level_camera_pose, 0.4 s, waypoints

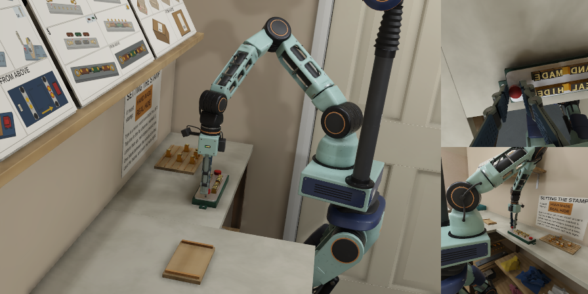R 27 780 1745, 0 100 0, 10 0 99, 24. Base. Camera 1665, 3 35 94, 100 -10 0
R507695686500600500510500599024 B500500500

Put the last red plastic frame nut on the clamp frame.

R507697686500600500511500599000
